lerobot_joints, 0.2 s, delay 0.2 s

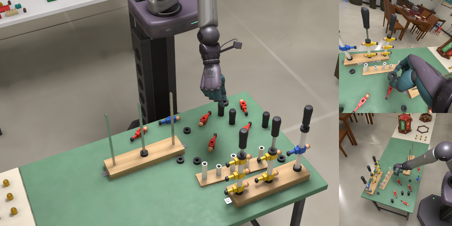R joints -21 37 -25 114 -4 -7 55, 583 -11 239, 20 24 -95, 77 -63 0, 13, tips 15 26 124, 15 64 126, 7 45 63, -10 43 56, -22 42 51. Torso joints 804. Base. Camera 1781 -709 1464, -68 28 -68, 41 91 -4
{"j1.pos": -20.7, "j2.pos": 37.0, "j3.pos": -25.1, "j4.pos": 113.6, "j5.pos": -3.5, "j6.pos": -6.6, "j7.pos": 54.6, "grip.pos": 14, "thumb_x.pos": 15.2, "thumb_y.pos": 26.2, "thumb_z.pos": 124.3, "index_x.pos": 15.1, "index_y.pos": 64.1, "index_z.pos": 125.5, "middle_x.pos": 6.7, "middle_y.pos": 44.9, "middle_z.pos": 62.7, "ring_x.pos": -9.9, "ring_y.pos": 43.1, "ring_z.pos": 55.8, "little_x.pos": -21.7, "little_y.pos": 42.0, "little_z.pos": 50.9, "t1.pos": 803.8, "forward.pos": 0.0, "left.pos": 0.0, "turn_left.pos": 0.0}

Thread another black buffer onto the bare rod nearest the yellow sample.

{"j1.pos": -13.5, "j2.pos": 21.2, "j3.pos": -31.0, "j4.pos": 120.1, "j5.pos": -5.6, "j6.pos": 2.2, "j7.pos": 50.9, "grip.pos": 0, "thumb_x.pos": 16.4, "thumb_y.pos": 43.6, "thumb_z.pos": 119.4, "index_x.pos": 17.3, "index_y.pos": 47.3, "index_z.pos": 120.4, "middle_x.pos": 6.6, "middle_y.pos": 44.7, "middle_z.pos": 63.4, "ring_x.pos": -10.0, "ring_y.pos": 43.4, "ring_z.pos": 55.7, "little_x.pos": -21.0, "little_y.pos": 41.1, "little_z.pos": 51.6, "t1.pos": 803.7, "forward.pos": 0.1, "left.pos": -0.1, "turn_left.pos": 0.0}
